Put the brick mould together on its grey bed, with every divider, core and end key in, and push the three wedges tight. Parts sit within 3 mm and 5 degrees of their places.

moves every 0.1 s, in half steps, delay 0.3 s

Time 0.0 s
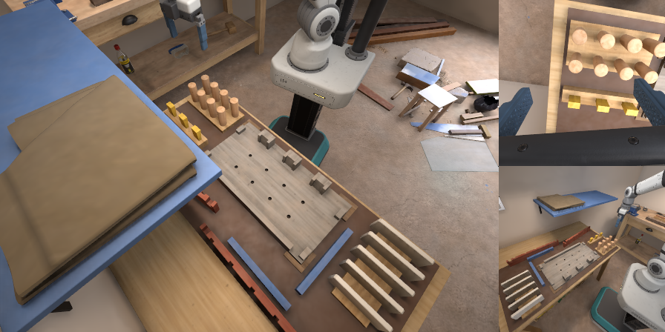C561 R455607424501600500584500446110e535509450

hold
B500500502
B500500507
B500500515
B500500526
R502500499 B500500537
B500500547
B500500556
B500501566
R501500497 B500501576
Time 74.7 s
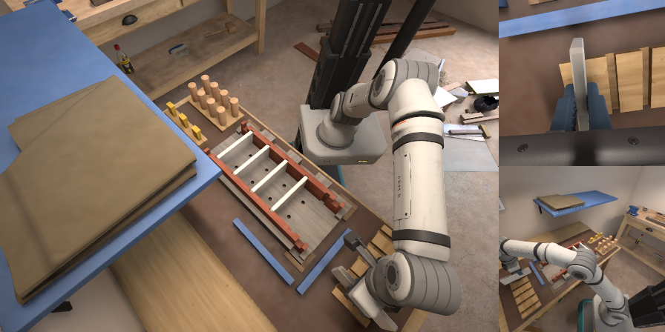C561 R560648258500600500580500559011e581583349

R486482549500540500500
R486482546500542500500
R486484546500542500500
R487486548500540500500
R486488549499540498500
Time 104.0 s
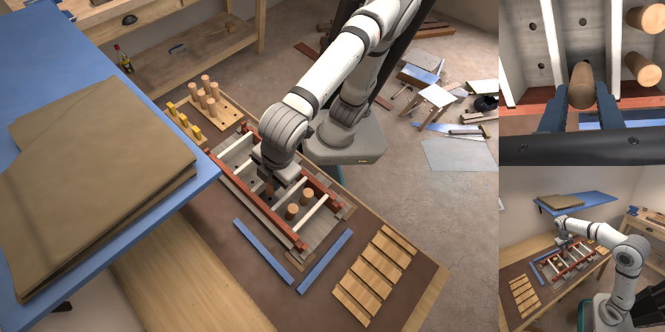C561 R516639318500600501569501428028e577567386

hold
hold
R500500500500502500500
R500502500501502502500
R503504501
R503508501
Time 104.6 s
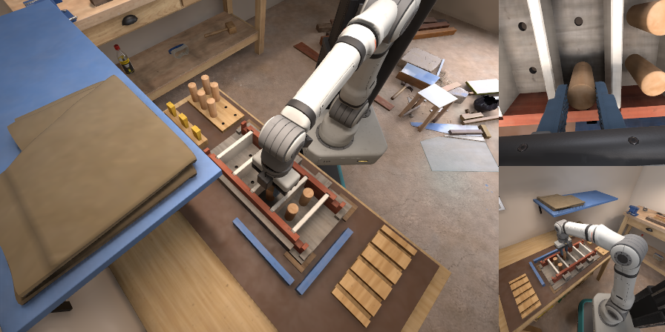C561 R516646317500600501569501428028e576567385

R500510500
R498512501
R500512500
R501512502
R500512500
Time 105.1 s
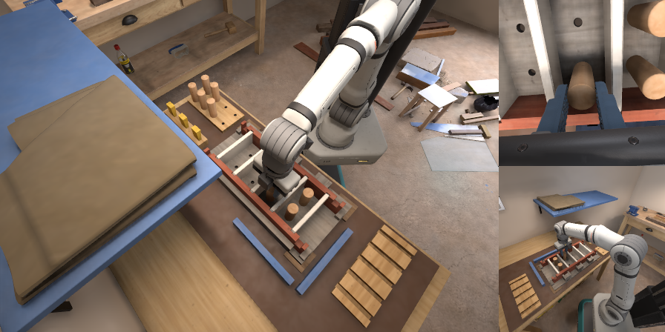C561 R516648317499600501568502427028e576567385

hold
hold
R500500500
hold
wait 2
R500500500500500500513
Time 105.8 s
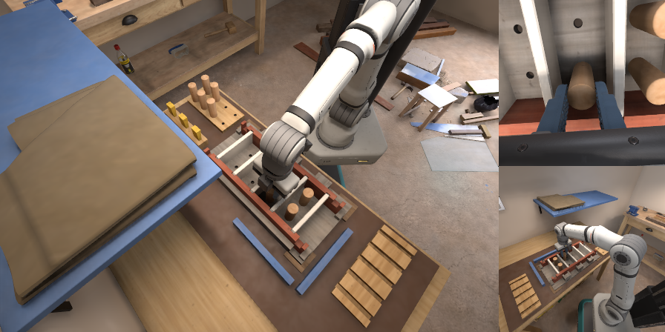C561 R516650317499600501568502427028e576567385

hold
hold
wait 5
R500494500
R500474500
R495456508
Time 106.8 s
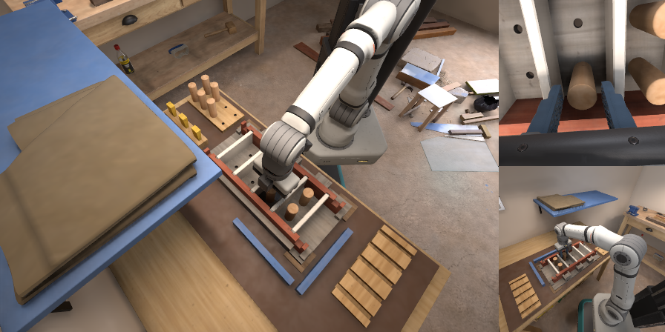C561 R516650317499600501568502427041e576567385

R481452533
R464460560
R450472586
R444484596
R440492601
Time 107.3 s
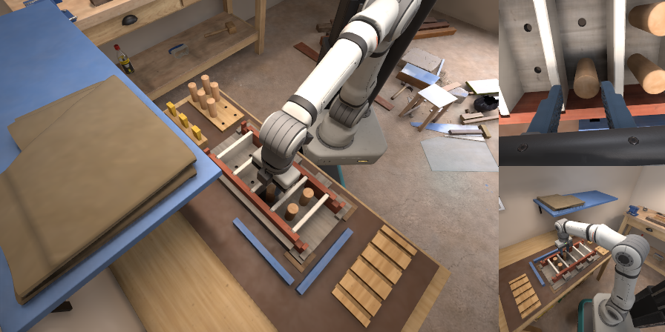C561 R516644318499600501568502427041e577567387

R440494601
R440498604
R440498604
R440502604
R440502601
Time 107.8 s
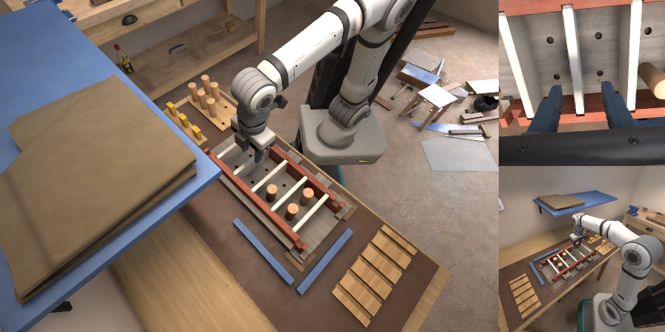C561 R501639343499600500568501427041e577565395

R440504601
R439506602500500500500
R440508604
R439510602
R441512598
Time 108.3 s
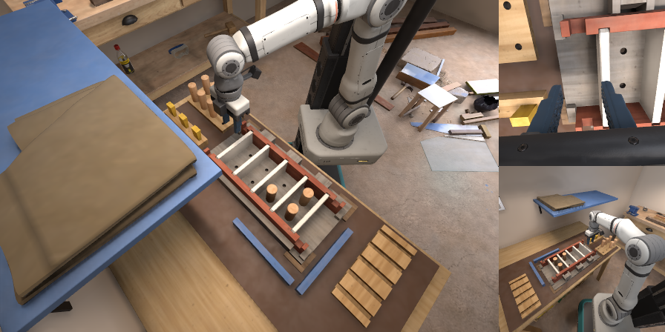C561 R488639367499600500568500427041e573566400

R446518590
R457526571
R471534549
R484538524
R495534508
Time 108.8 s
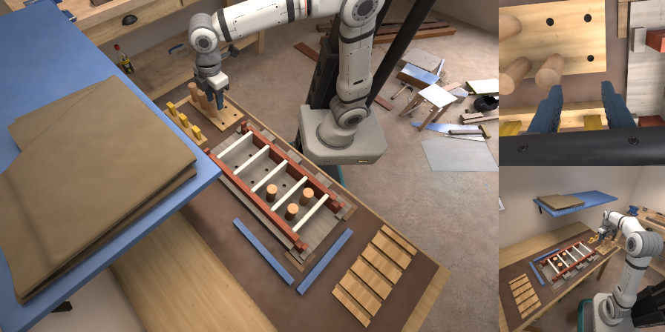C561 R472642394500600499568500427041e563568404

R500522500
hold
hold
R500498500500500500460
hold
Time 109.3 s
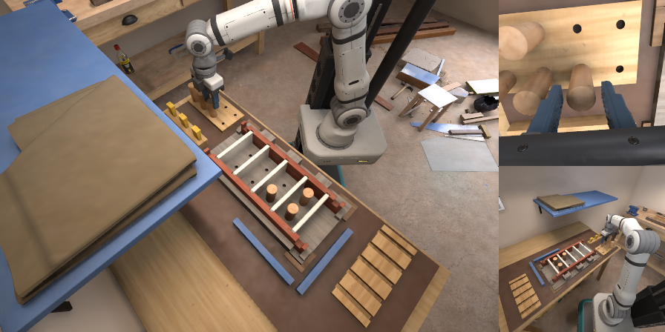C561 R468650401500600500568500427041e559570405

hold
hold
hold
R502486499
R502464496
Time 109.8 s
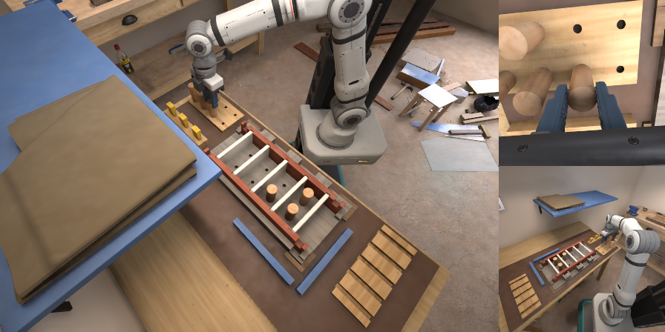C561 R468650401500600500568500427028e559570405

R514450482
R532450461
R550452440
R560454430
R566460424
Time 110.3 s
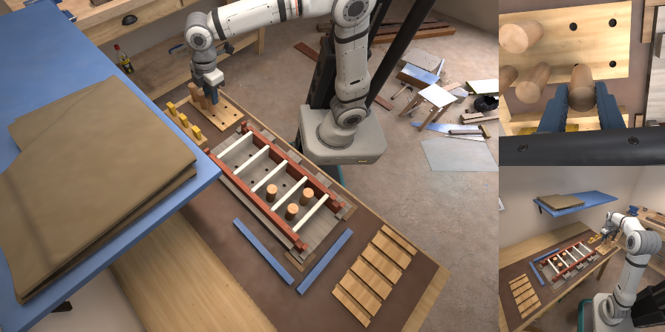C561 R470643399500600500568500427028e561569405

R568464420499500498500
R569466417
R569470417
R570474419
R570478419
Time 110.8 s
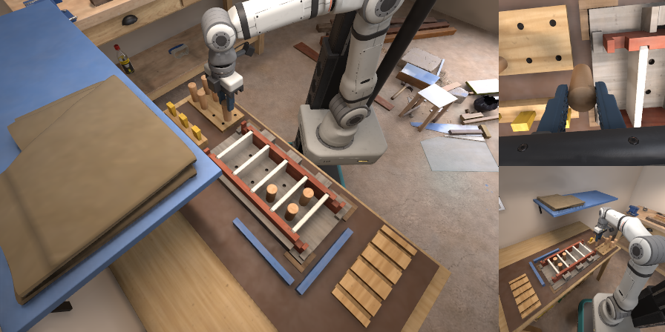C561 R485632380499600500568501427028e574565402

R569482417
R569486414
R572492415
R572498415
R570510416
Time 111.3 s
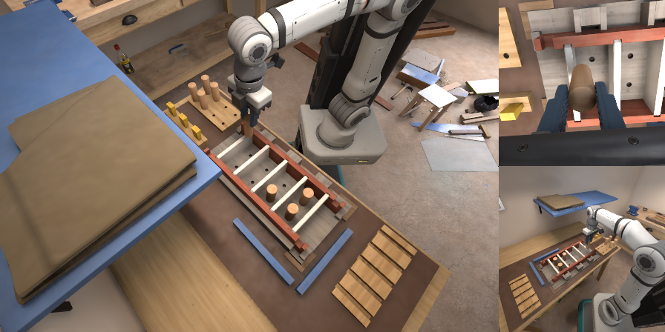C561 R503627359499600501568501427028e585564402

R568520415
R563536423
R555552433
R540562451
R525564468
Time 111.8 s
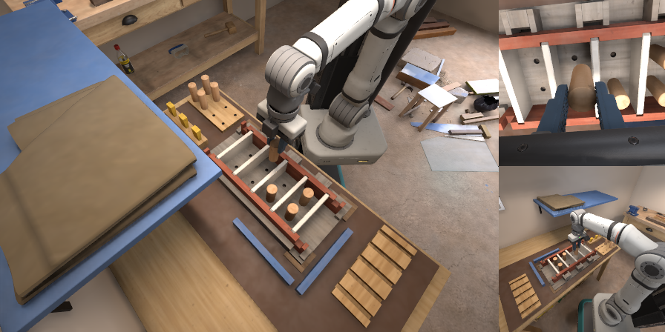C561 R519628340499600501568501427028e588563401

R513556483
R506546491
R502528496
R500512500
hold
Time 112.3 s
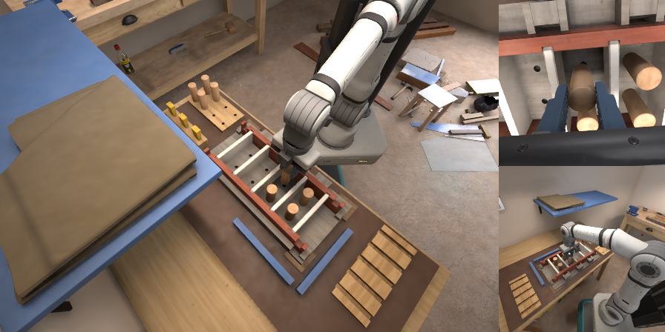C561 R528642329500600501568501427028e587564398

hold
hold
R501500502499500498500
R501502502
R501506502
R501510502
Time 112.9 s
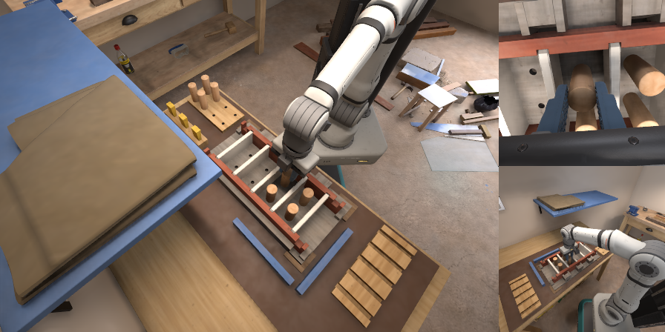C561 R528646328500600500568500427028e586564397

R501512502
R500512500
R499510498
R500512500
R500512500
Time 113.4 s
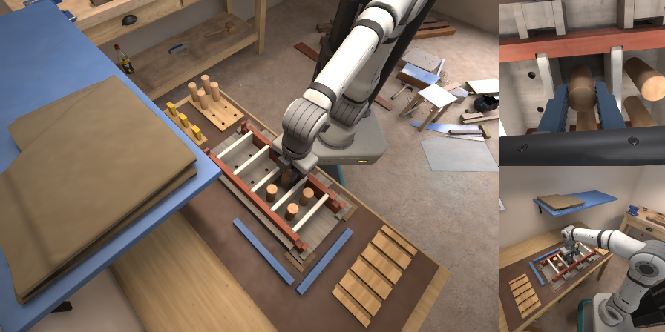C561 R529648329500600500568500427028e586564397

R500510500
hold
hold
R500500500
hold
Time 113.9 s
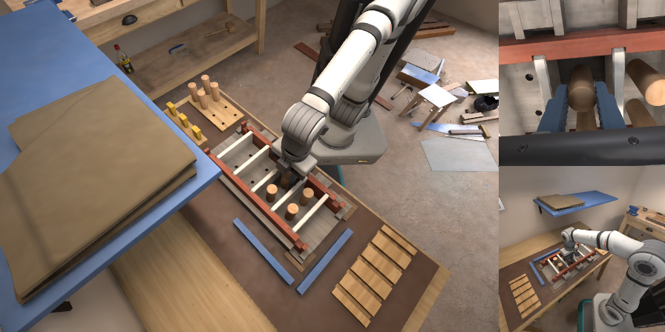C561 R528650328500600500568500427028e586564396

hold
hold
R500500500500500500513
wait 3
R500492500
R500472500
R495454510
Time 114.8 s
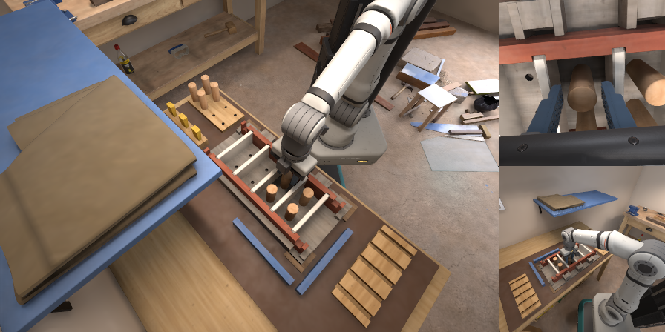C561 R528650328500600500568500427041e586564397

R477452535
R458462564
R444476584
R437486596
R435492600
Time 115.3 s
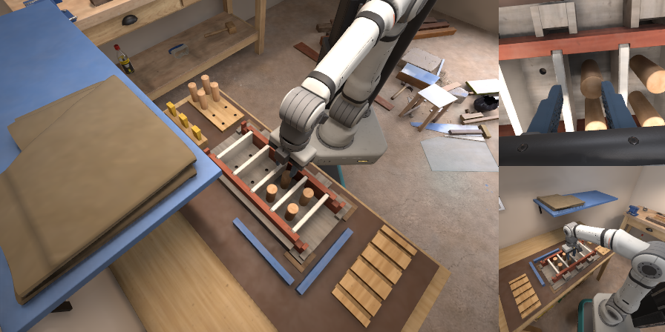C561 R526642333500600500568500427041e587564399

R434494602
R436496601
R433498601
R433502601
R433502601
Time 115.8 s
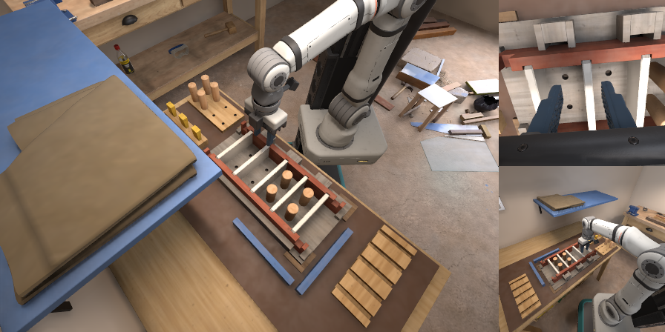C561 R510639357501600499568499427041e589563404

R434502602
R433504601
R433506601
R433506601
R433508601
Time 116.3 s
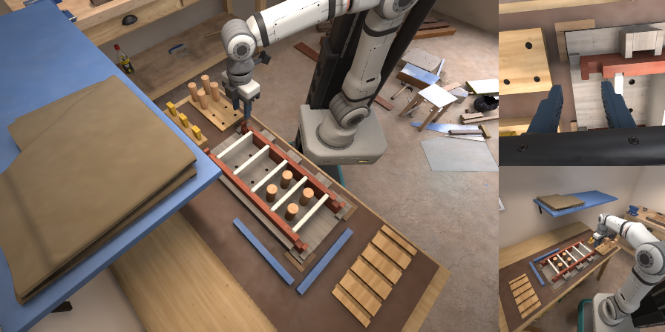C561 R494639383501600499568498427041e583564404

R435512600
R435514597504500502500
R442518588
R453528569
R468538546
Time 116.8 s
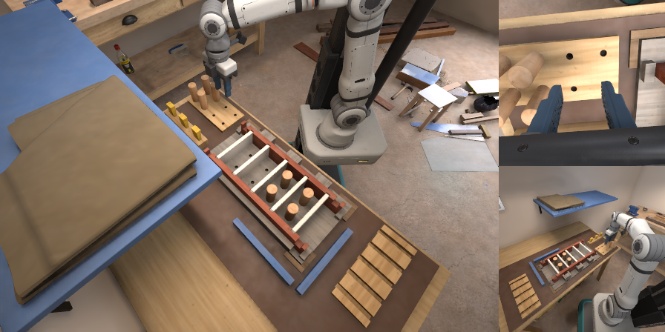C561 R477641408501600499568498427041e570566407

R483540522
R495532508
R500518500
hold
hold
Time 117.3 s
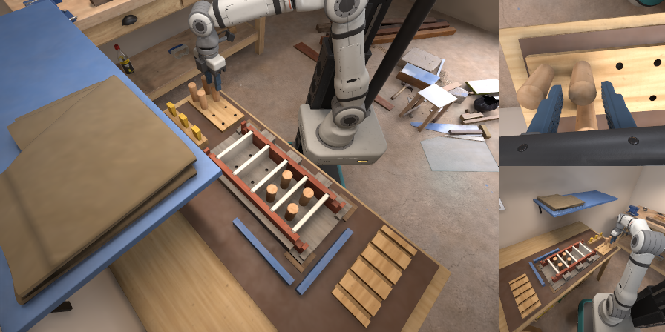C561 R469649421500600500568500427041e559570411

R500500500500500500460
hold
hold
hold
hold
R501484497
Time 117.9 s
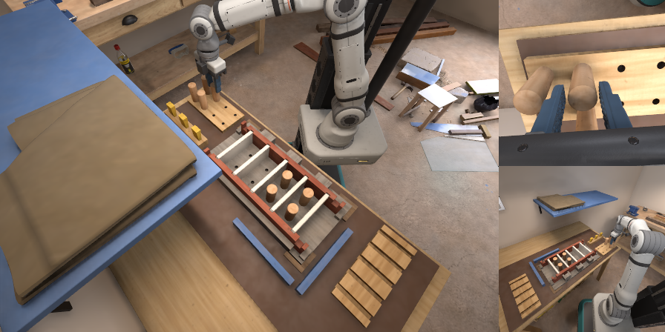C561 R469650421500600500568500427031e559570411

R501462494
R510448475
R520448450
R531452424
R537454411
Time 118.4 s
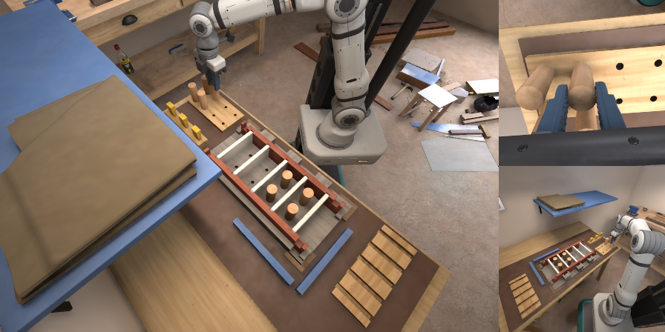C561 R469647421500600500568500427028e560569411

R540460405
R540464402
R539468400
R539470400
R541474399
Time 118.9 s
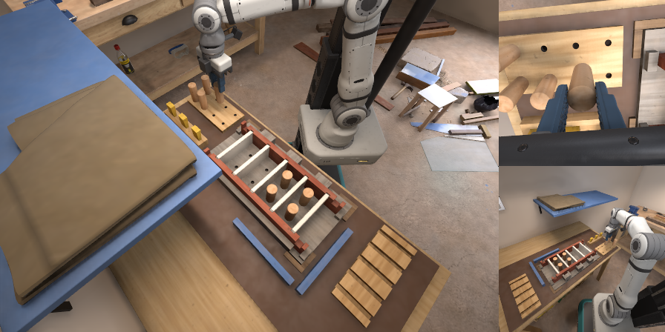C561 R475636405500600501568501427028e569566406

R540478397497498499500
R540482397
R540486397
R541492396
R540500395
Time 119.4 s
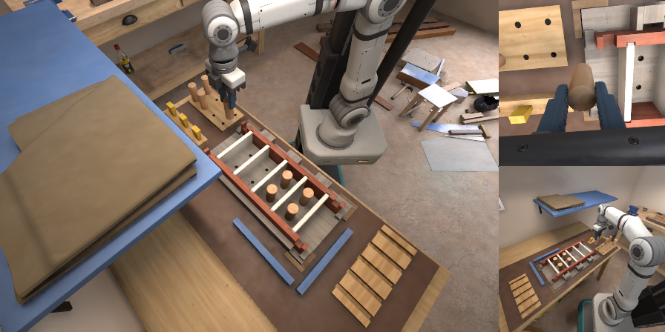C561 R486628377500600501569501427028e576565402

R539510396
R540522397
R536538407
R530554420
R522562441
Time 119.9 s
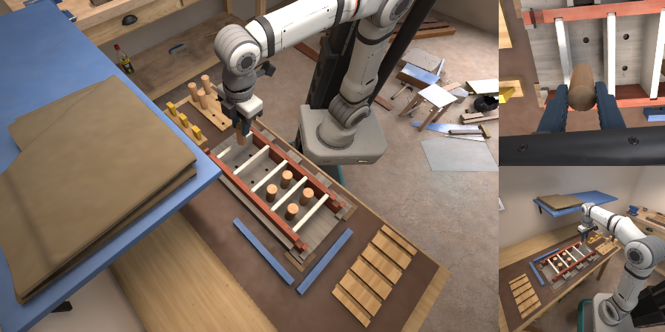C561 R496627350500600500569501427028e577565397

R514564463
R507554481
R502544492
R501526497
R500510500
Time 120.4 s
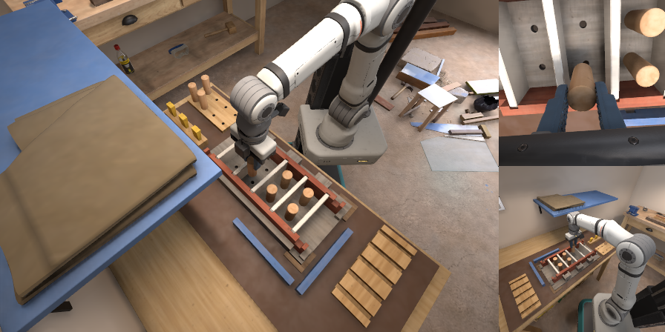C561 R503640332500600500569500428028e575566391

hold
hold
R500500500
R500502500502500499500
R499504498
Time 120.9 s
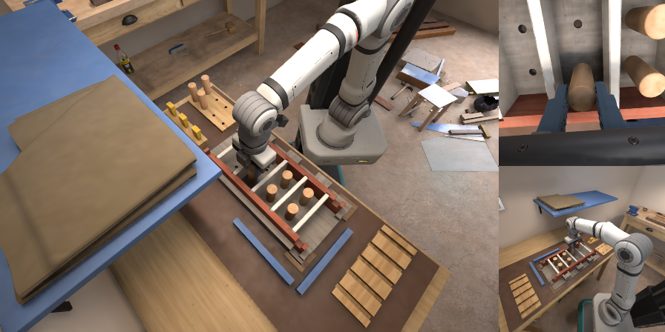C561 R504646331500600500569500428028e574567390

R499506498
R500508500
R501510502
R498512501
R498512501
R500512500
